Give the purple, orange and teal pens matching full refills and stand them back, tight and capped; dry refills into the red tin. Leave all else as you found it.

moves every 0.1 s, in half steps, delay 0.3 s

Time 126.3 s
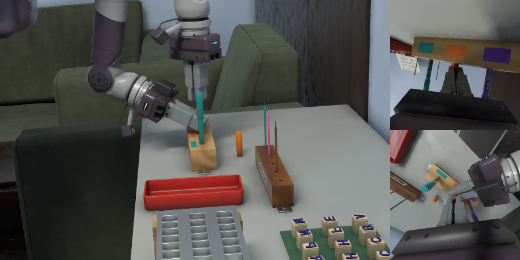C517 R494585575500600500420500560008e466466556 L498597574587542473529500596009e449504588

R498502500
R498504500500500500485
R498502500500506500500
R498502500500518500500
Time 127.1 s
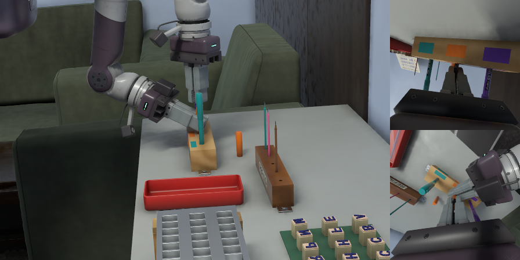C517 R494586575500600500433500574008e467467556 L498597574587542473529500596009e449504588

R498502500502588500500
R498502500502568500510
R498502500500538500507
hold
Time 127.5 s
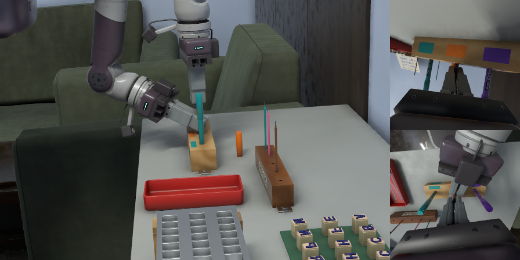C517 R494586575500600500498500600008e467467556 L498597574587542473529500596009e449505588

hold
R496498500
R492498500
R488498499
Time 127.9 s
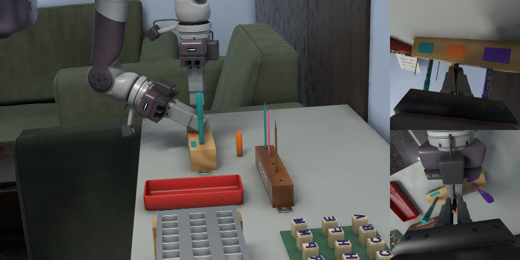C517 R494586575500600500515500599015e467467556 L498597574587542473529500596009e449504588

R488498497
R490500493
R502500492
R514498493
